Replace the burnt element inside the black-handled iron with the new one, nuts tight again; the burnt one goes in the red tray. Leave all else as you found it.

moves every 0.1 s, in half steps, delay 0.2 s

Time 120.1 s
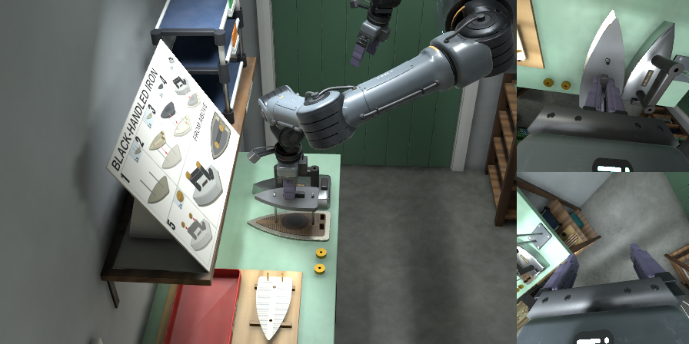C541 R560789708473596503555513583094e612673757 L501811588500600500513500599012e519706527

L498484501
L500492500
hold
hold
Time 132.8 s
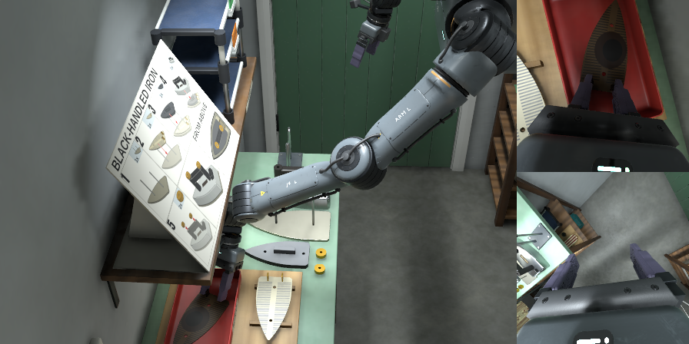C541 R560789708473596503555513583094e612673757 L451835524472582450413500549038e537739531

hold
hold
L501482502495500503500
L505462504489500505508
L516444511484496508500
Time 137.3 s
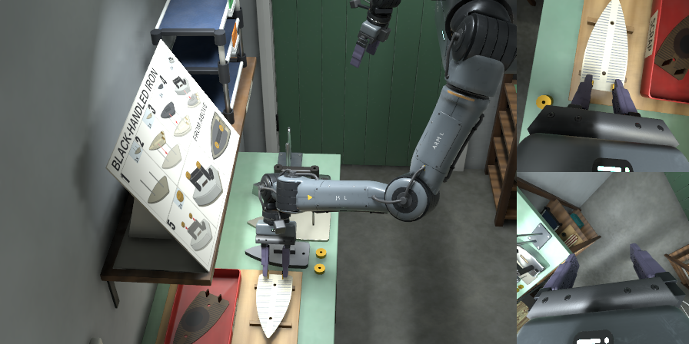C541 R560789708473596503555513583094e612673757 L490830536493584446401500512038e565757523

L534478554493568504500
L542480559493574504500
L544478558494574502500
L540474548497570499500
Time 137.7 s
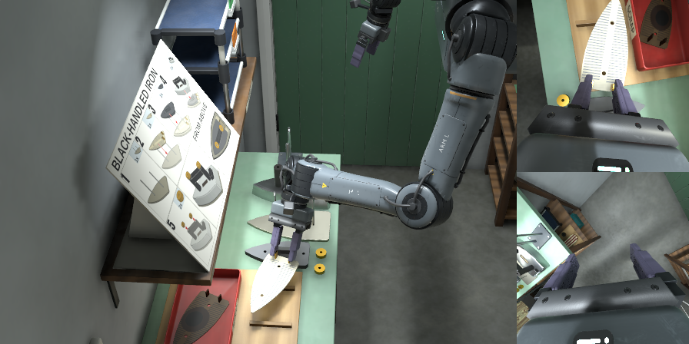C541 R560789708473596503555513583094e612673757 L495823545471582450412499548038e569754513

L539472539499566498500e448410433
L541464531500566496500e454398435
L546454528500572493500e462388436
L544450524503570493500e474392443
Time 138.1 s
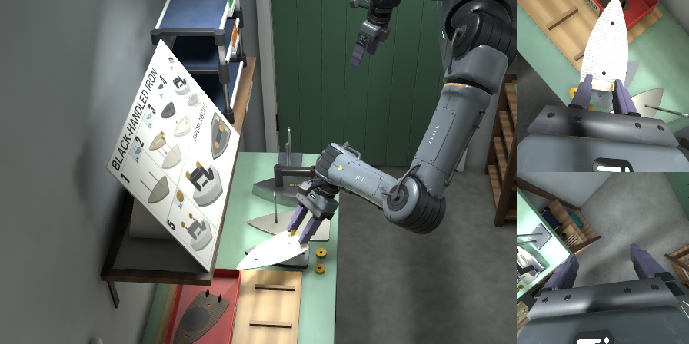C541 R560789708473596503555513583094e612673757 L505817556448580470449500586038e559737498

L541456519503560493500e487412456
L531464516502546496500
L517476513501530497500
L509488506501516497500
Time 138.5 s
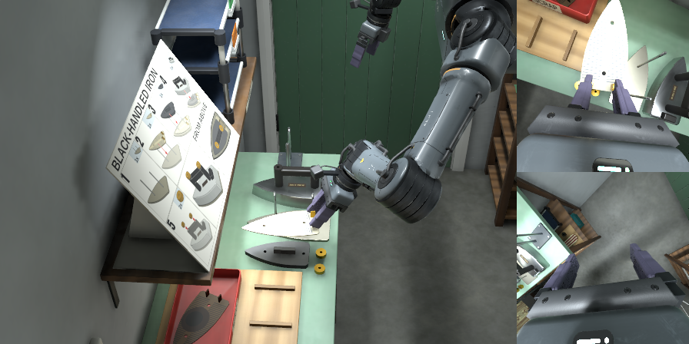C541 R560789708473596503555513583094e612673757 L515808562444583498497501600038e553716486

hold
hold
hold
hold
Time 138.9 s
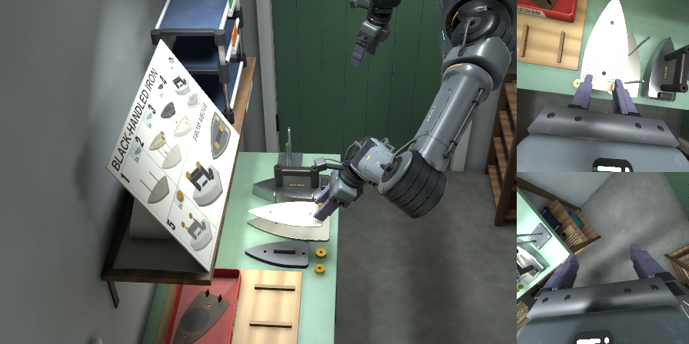C541 R560789708473596503555513583094e612673757 L518804563447584507513500599038e554711483

hold
L500500500501500502500
hold
hold
L497498499
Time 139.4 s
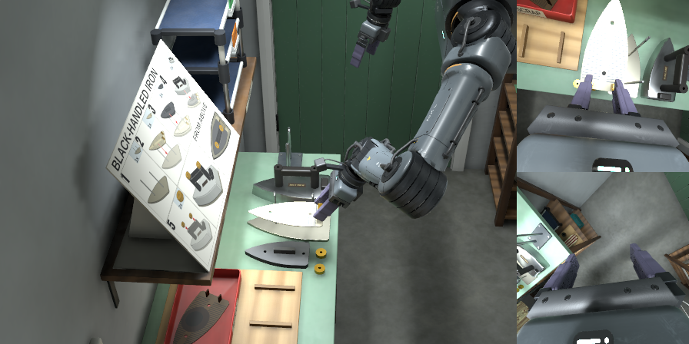C541 R560789708473596503555513583094e612673757 L518805563446584507512500599038e554711483

hold
hold
L502500511
L504500526
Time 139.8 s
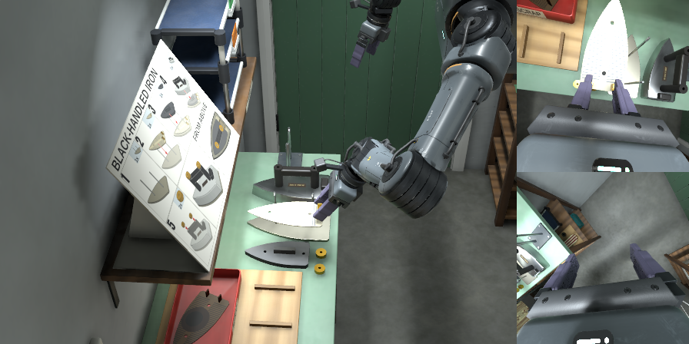C541 R560789708473596503555513583094e612673757 L518804563446584507512499599038e554711483

L506500546
L507500567
L508500576
L509498575
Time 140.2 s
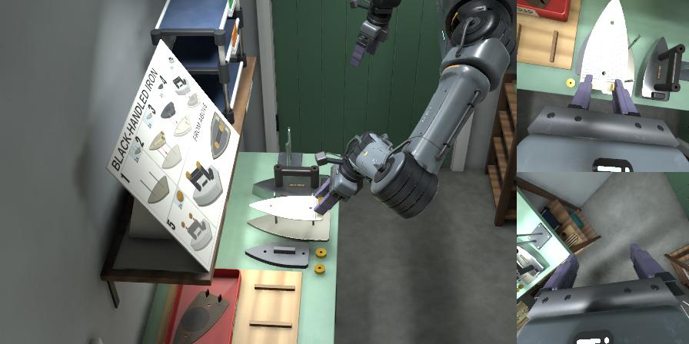C541 R560789708473596503555513583094e612673757 L519805570446584507512500599038e552714486

L509502556
L505510530
L500510512
hold
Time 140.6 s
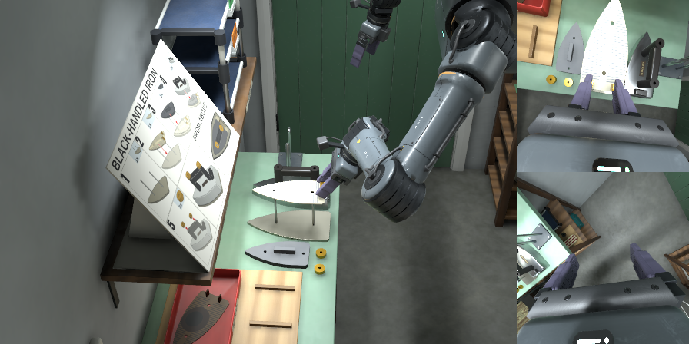C541 R560789708473596503555513583094e612673757 L521805584446584507512499599038e549727496

hold
hold
L498502501
L498506501500498500500
L500510500
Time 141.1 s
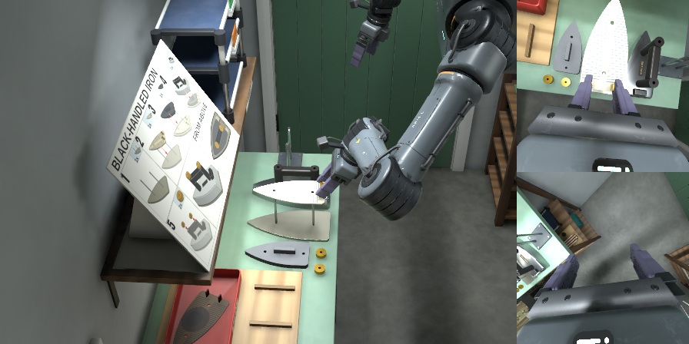C541 R560789708473596503555513583094e612673757 L520806585446584507512500599038e548727498

L501510502
L498510501
L500510500
L499510498
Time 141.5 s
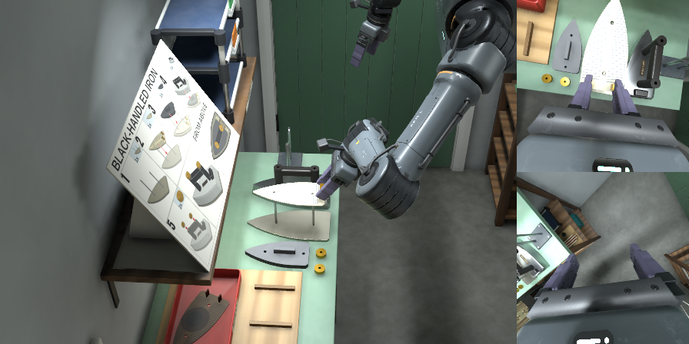C541 R560789708473596503555513583094e612673757 L520808585446584507511500599038e546727499

L500510500
L500508500
L500500500
hold
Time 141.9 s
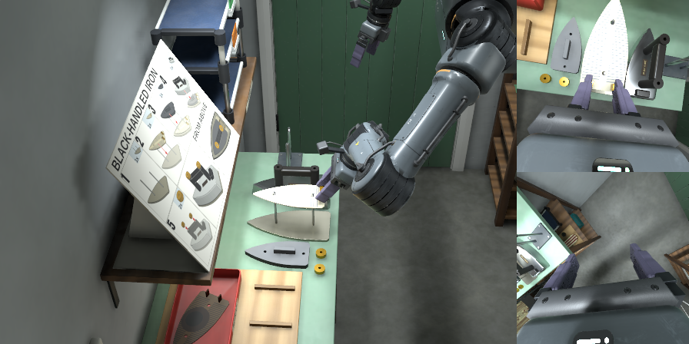C541 R560789708473596503555513583094e612673757 L520810585446584507511500599038e544726500

hold
hold
hold
hold
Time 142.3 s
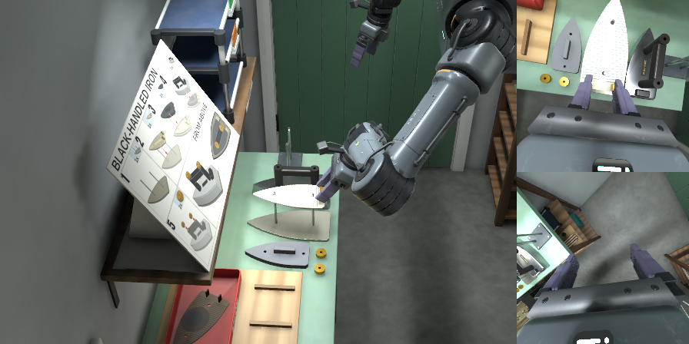C541 R560789708473596503555513583094e612673757 L520810585446584507512500599038e545726500

L498500501
L498502501
hold
L499502498
L502502499
hold
L503502501
